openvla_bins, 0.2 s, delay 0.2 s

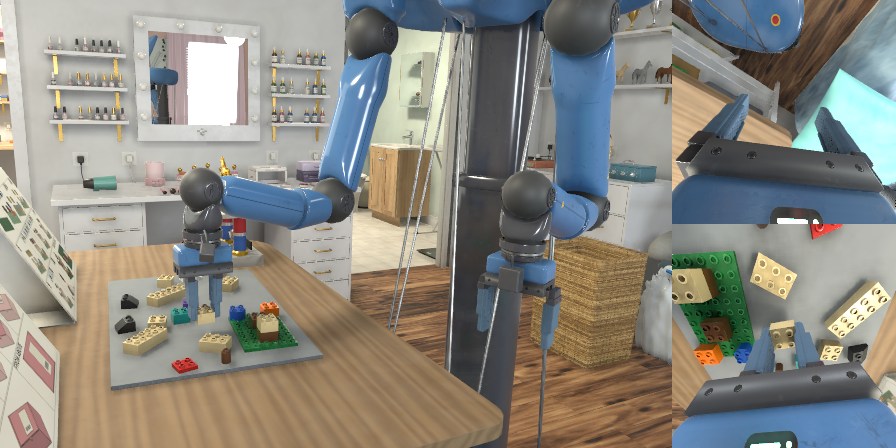R -240 158 1015, -3 98 21, -88 7 -47, 30. L 288 173 901, -3 98 20, 77 15 -62, 94. Base. Camera 424, 3 -98 -20

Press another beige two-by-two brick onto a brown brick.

155 125 137 128 137 129 1 128 128 128 128 128 128 255 128 128 128
